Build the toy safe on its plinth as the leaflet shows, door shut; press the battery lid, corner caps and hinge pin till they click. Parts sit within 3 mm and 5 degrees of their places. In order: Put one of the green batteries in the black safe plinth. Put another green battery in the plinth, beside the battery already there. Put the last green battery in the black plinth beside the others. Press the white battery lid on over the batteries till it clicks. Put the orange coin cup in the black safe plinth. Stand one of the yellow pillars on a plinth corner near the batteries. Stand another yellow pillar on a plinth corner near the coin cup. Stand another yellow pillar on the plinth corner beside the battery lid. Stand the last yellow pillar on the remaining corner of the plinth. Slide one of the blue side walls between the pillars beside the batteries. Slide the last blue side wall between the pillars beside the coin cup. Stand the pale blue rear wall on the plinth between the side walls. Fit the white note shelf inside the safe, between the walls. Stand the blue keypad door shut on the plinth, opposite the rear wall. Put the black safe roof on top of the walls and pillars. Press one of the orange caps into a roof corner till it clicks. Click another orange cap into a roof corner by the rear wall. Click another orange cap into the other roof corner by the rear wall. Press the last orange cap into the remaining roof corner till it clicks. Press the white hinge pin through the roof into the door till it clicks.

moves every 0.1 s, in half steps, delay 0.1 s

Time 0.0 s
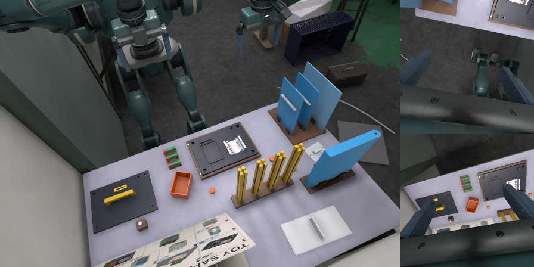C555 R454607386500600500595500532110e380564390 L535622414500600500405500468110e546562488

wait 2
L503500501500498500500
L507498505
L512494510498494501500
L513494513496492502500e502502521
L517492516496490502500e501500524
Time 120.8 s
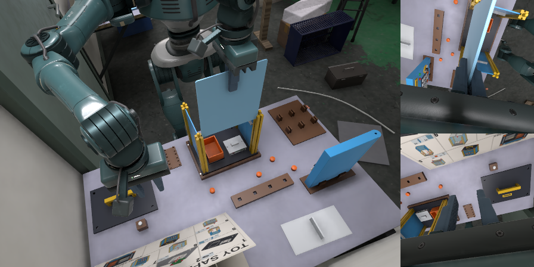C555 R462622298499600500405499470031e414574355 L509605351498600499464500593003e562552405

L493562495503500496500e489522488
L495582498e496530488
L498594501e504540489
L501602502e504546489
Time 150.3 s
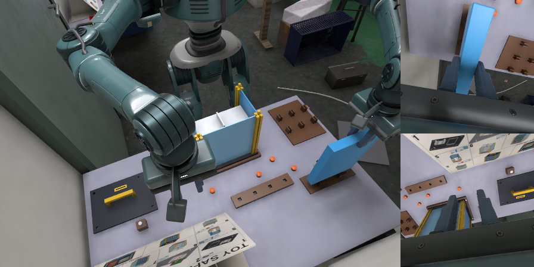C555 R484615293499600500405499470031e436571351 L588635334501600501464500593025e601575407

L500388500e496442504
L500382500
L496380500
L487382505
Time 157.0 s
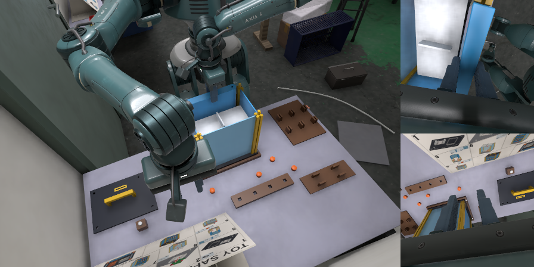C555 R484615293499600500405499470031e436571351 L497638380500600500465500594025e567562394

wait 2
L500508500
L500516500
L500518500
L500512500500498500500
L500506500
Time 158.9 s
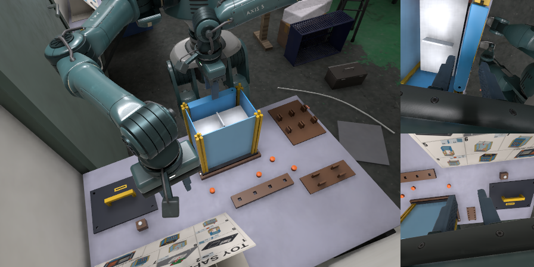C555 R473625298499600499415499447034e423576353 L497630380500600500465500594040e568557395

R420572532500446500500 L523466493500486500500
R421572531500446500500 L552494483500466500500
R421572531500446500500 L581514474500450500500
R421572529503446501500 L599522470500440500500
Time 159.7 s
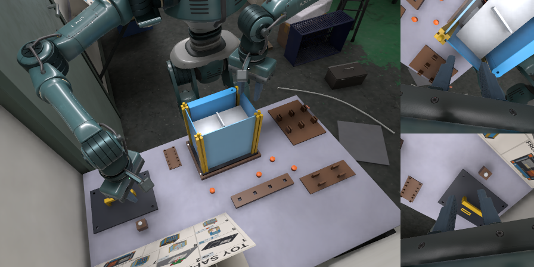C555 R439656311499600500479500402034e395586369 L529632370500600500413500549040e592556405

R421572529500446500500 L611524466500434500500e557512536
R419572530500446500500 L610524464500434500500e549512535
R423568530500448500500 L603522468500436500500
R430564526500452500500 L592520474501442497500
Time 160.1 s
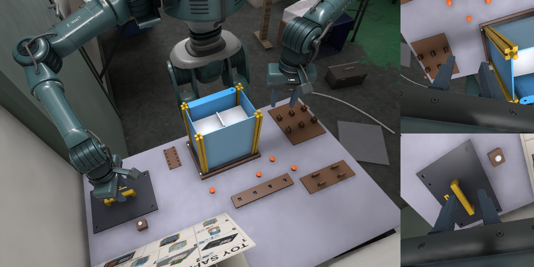C555 R422671317500600500517500401034e387588377 L552637363500600500400500502040e603558413

R447556520500464500500 L571522480501458497500
R470544511500480500500 L538526487500478500500
R488528504500492500500 L515522495500490500500
R498512501
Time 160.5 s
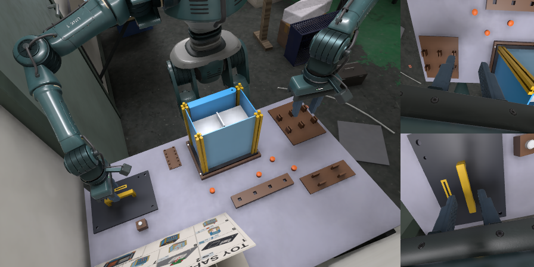C555 R415680320500600500535500406034e386589379 L562642360500600501402500481040e607562415

L500502500
hold
hold
hold
R502510499
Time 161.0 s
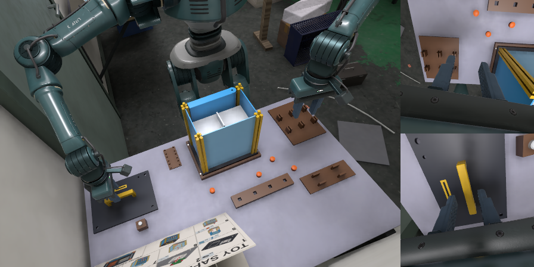C555 R415681320500600500535500406034e386589379 L562642360501600501402501481040e606562415

R502524499
R500536500
R500542500
R500538500
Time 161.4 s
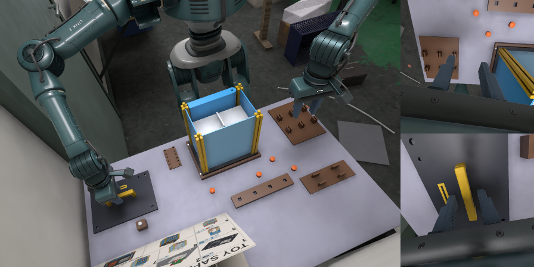C555 R415687320500600500534500406034e388592377 L562642360501600501402501481040e606562415

R500530500e510506493
R500516500e507500492
hold
hold
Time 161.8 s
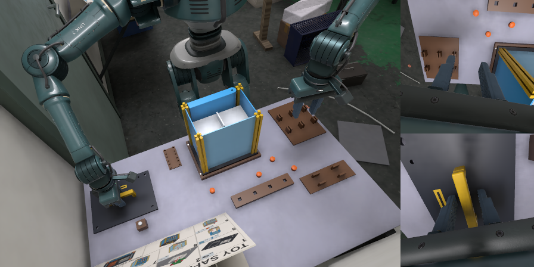C555 R415691320500600500535500406034e390593376 L562642360501600501402501481040e606562415

hold
R500500500500500500465
hold
hold
hold
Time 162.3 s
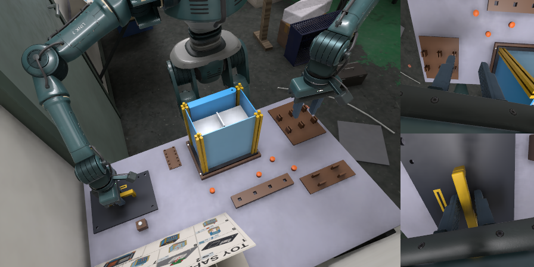C555 R415691320500600500535500406015e390593376 L562642360501600501402501481040e606562415

hold
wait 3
R500484500
R500464500
R499432498
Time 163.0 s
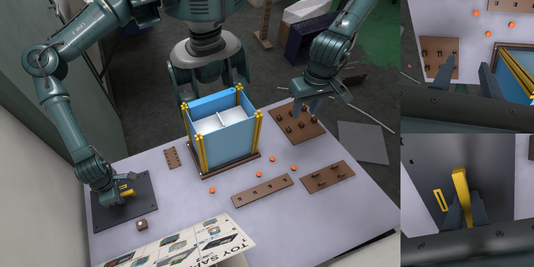C555 R415689320500600500535500406014e388592377 L562642360501600501402501481040e606562415

R502408499
R500392500
R500388500
R500388500
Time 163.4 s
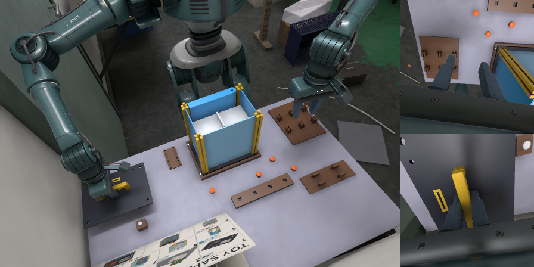C555 R415670320499600500534500406014e383585382 L562642360501600501402501481040e606562415

R503388501
R506390504
R514392506
R532400515
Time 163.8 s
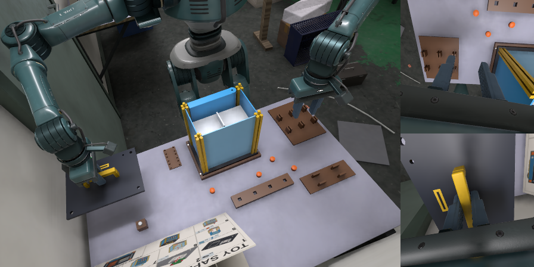C555 R416647320500600500534500406014e380580386 L562642360501600501402501481040e606562415

R551412526
R571434538
R585456544
R596476548500498500500e516494474
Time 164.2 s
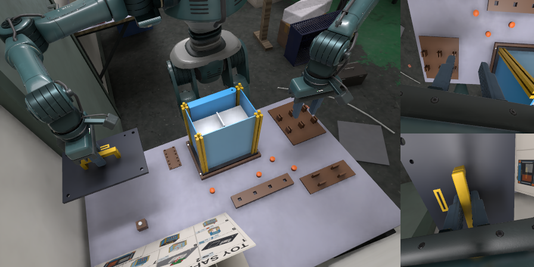C555 R428630326499600500534500406014e381579384 L562642360501600501402501481040e606562415

R600488550e521494467
R600496552e527496464
R598496551
R600494550
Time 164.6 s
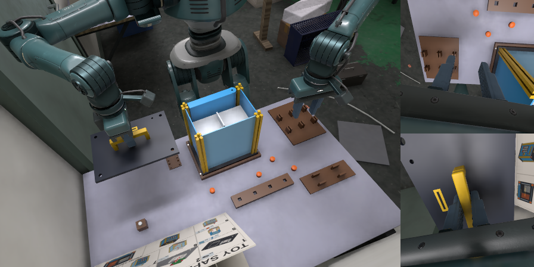C555 R448628337499600499535500406014e387578377 L562642360501600501402501481040e606561415

R600496552502498499500
R600496552
R599494553e566496444
R598494551e573492445
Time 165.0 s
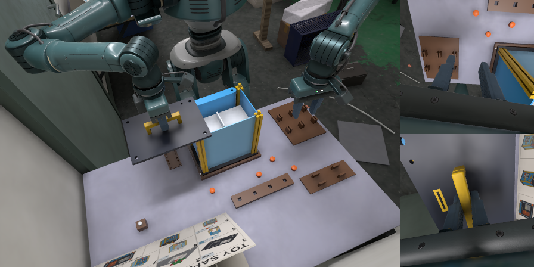C555 R469627348499600500535500407014e399578365 L562642360501600501402501481040e606562415

R600494550
R600496550
R597494550
R583496543
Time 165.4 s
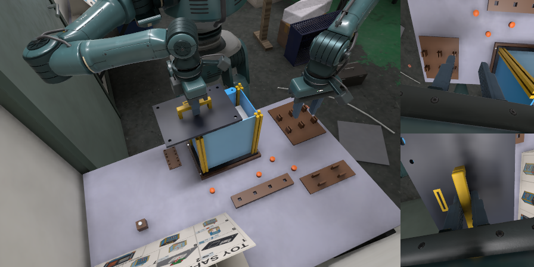C555 R490626359499600500536500407014e418578355 L562642360501600501402501481040e606562415

R565500535
R539510520
R521518510
R506514504
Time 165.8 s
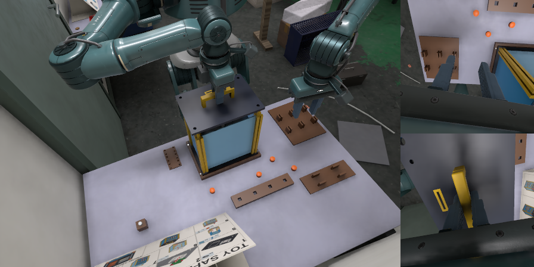C555 R502627365500600500536500407014e429579352 L562642360501600501402501481040e606562415

hold
R500498500500498500500
R500498500
hold
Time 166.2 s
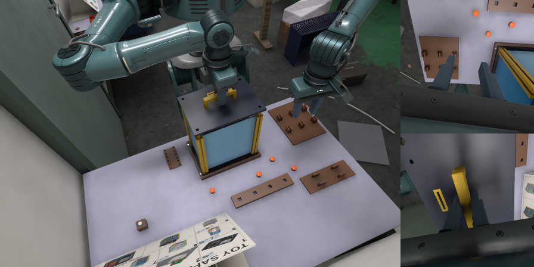C555 R502628365500600500536500407014e429579352 L562642360501600501402501481040e606562415

hold
R499502498
R499504498
R499506498
R499506498
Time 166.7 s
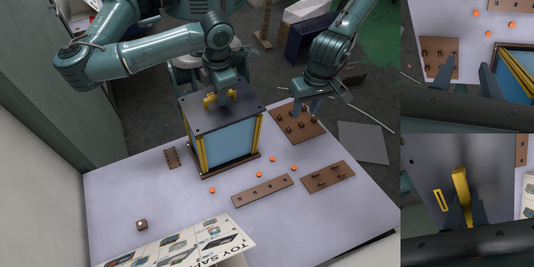C555 R502629365500600500536500407014e429580352 L562642360501600501402501481040e606562415

R500510500
R500514500
hold
hold
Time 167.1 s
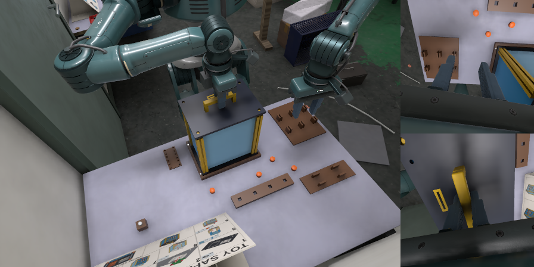C555 R502631365500600500536500407014e428581352 L562642360501600501402501481040e606562415

hold
hold
R500500500
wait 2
R500504500
R500510500
R500512500
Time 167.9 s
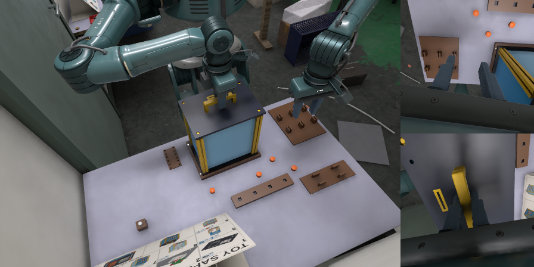C555 R502632365500600500536500407014e428581352 L562642360501600501402501481040e606562415

R500512500
hold
hold
hold
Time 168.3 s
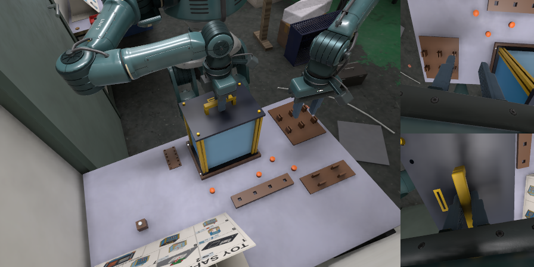C555 R502634365500600500536500407014e428582352 L562642360501600501402501481040e606562415

R500502500500500500516
hold
hold
hold
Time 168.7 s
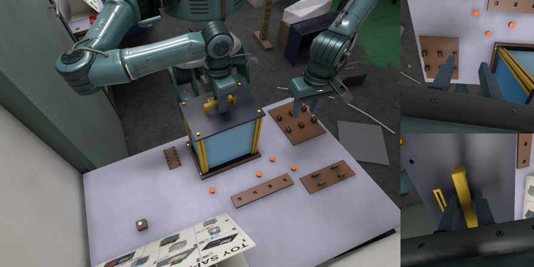C555 R502634365500600500536500407030e428582352 L562642360501600501402501481040e606562415

R500496500 L499502498500502500488
R500482500 L500510491500506500500
R500466500 L501524479500512500500
R500450500 L502546463500520500500
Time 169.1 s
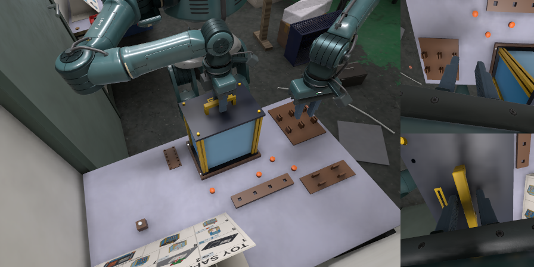C555 R502631365500600500536500407030e428581352 L562644358501600501401501486028e605563413

R499446498e497466499 L502568452500528500500
R493462486 L502584447500530500500
R484486468 L501592450498528501500
R468506442 L502598459498524501500e463568472
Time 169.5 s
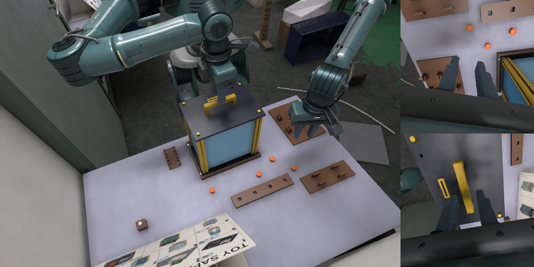C555 R501623362500600500536500407030e427576352 L562661348500600501400500506028e599575406

R457512419 L502600468497518499500e460562473
R449516405 L501600479499512498500
R447516399 L501592488500508500500
R446518397 L502572495
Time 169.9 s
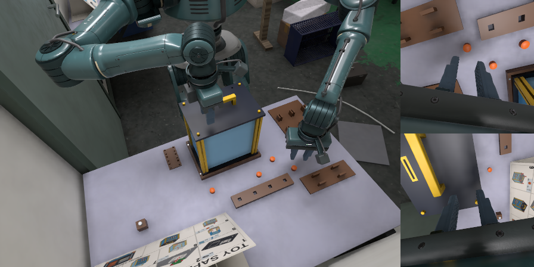C555 R491626343500600500536500407030e417578355 L563681343500600501401500516028e591589402

R447518399 L501546497
R448522401 L500520500497500499500
R451526408 L500506500
R461542428
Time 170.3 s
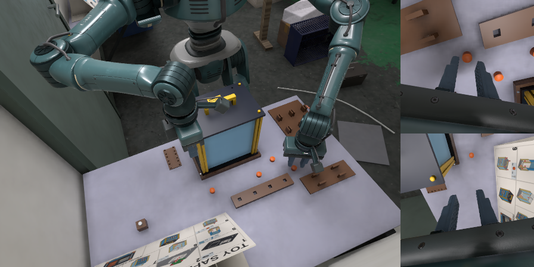C555 R480631322500600501536501407030e413580357 L563687343501600500401500517028e589594401

R474556448
R486556471
R496542488
R501522497
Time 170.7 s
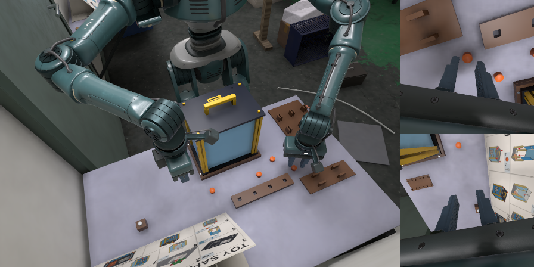C555 R476641315500600500536500407030e414584357 L563687343501600500401501517028e589594401

R500508500
hold
hold
hold
L500514500500498500500
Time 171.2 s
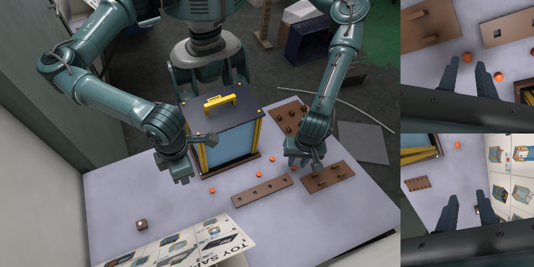C555 R476642315499600500536500407030e414585357 L563687343501600500401501517028e589594401

L500528500
L498534501
L499530498
L500520500
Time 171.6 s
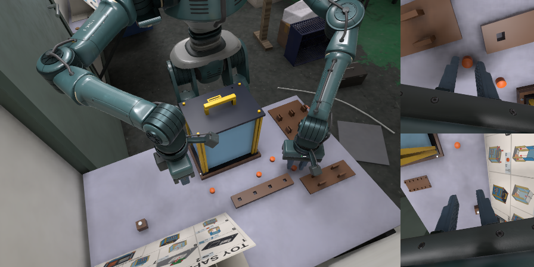C555 R476642315499600500536500407030e414585357 L563693343501600500401501516028e587598401

hold
hold
L500500500500500500472
hold
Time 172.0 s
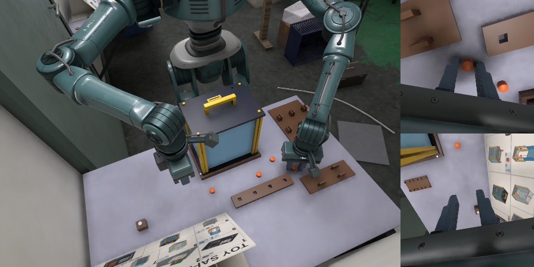C555 R476642315499600500536500407030e414585357 L563694343501600500401501516023e586599401

hold
hold
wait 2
L500484500
L499468503e513470498
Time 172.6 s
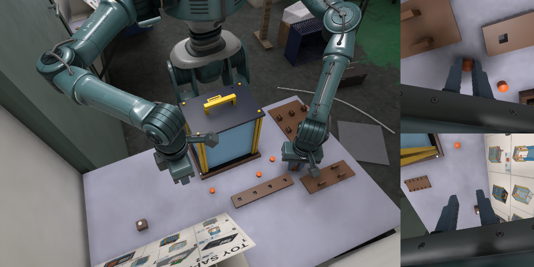C555 R476642315499600500536500407030e414585357 L563694343501600500401501516017e587598401

L494454519500508500500
L486446539500518500500
L478434558500528500500
L472424573500534500500
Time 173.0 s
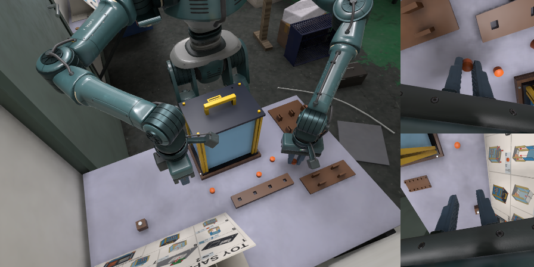C555 R476642315499600500536500407030e414584357 L561684348501600499403501524017e595587404

L469422581503538501500e544430525
Re500502500 L469422581503538501500e535432525
Re498496501 L471422580502538499500
L470422578502536499500
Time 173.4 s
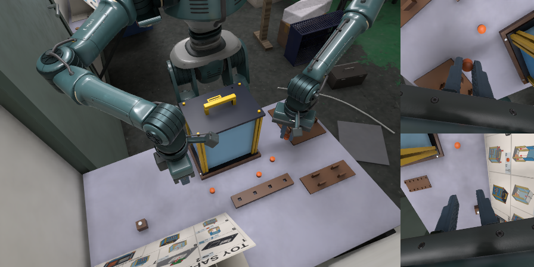C555 R476642315500600500536500407030e414584357 L554668364500600499413501549017e603573409

L467420577503536501500
L464422574503538501500
L456420567502540499500
L443420556502538499500
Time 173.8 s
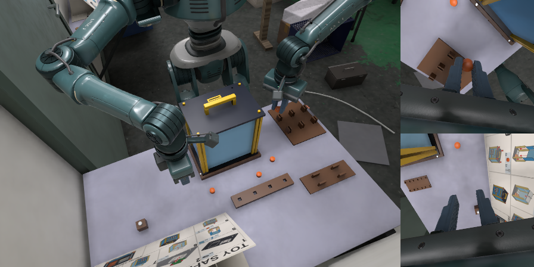C555 R476642315499600500536500407030e414584357 L547651380500600500429500570017e606562414

L428422539502538499500e465450484
L418426524500536500500e449454474
L412432513500532500500e442462469
L418440506501528502500e442472469
